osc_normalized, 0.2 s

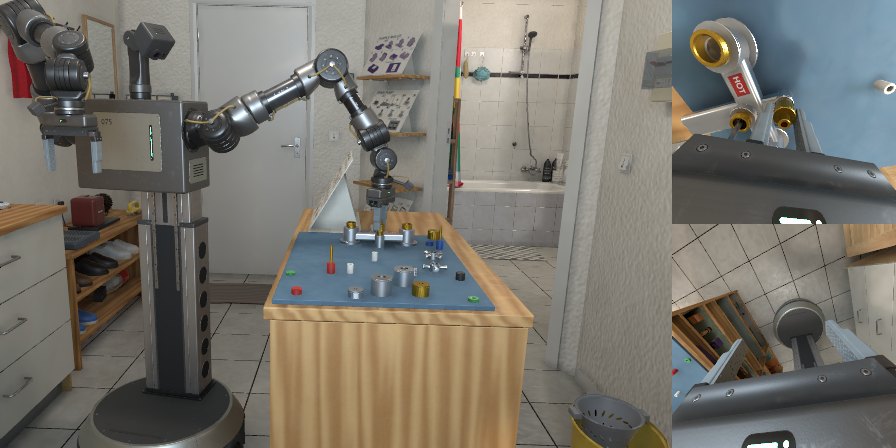R 453 60 1144, 0 0 -100, 0 -100 0, 110. L -63 731 941, 0 -1 -100, 95 -32 0, 28. Base. Camera 1558 906 1292, -96 -19 -21, -20 98 3

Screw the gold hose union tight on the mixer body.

[0.000, 0.000, 0.000, 0.000, 0.000, 0.000, -1.00, -0.003, -0.001, -0.001, 0.003, 0.001, -0.655, 1.00, 0.000, 0.000, 0.000]
